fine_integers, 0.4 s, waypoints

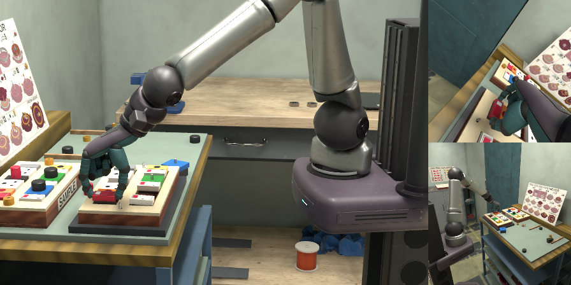R 568 148 78, 1 0 -100, 98 -21 1, 24, tips 15 20 124, 16 73 125, 7 45 63, -10 43 56, -22 42 51. Base. Camera 509 1387 547, -12 -95 -29, -99 12 0
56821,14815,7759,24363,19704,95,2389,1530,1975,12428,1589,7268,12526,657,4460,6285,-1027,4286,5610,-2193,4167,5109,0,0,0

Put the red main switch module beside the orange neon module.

56743,14786,7202,24370,19705,68,997,1557,2320,12379,1627,6959,12473,659,4469,6288,-1061,4248,5573,-2126,4087,5165,-8,-8,0
